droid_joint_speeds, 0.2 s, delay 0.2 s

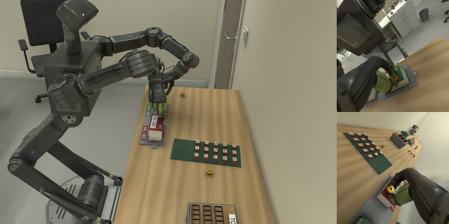R joints 117 2 -115 102 103 -103 166, 401 -55 91, 3 -7 -100, 24 -97 7, 15, tips 9 31 123, 23 62 124, 5 60 124, -10 43 56, -22 41 51. L joints 97 27 -99 81 133 -108 -119, 402 136 92, -8 0 -100, 99 7 -8, 17, tips 14 -30 124, 24 -62 125, 6 -62 125, -10 -43 56, -22 -42 51. Torso joints 359. Base. Camera 468 -1238 880, -2 84 -55, 100 5 3

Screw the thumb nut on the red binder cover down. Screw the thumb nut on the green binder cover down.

[0.00, 0.00, 0.00, 0.00, 0.00, 0.00, 0.00, 1.00, 0.000, 0.000, 0.000, 0.000, 0.000, 0.000, 0.000, 0.000, 0.000, 0.000, 0.000, 0.000, 0.000, 0.000, 0.000, 0.00, 0.00, 0.00, -0.01, 0.00, 0.00, 0.00, 0.98, 0.000, 0.000, 0.000, 0.000, 0.000, 0.000, 0.000, 0.000, 0.000, 0.000, 0.000, 0.000, 0.000, 0.000, 0.000, 0.000, 0.000, 0.000, 0.00]
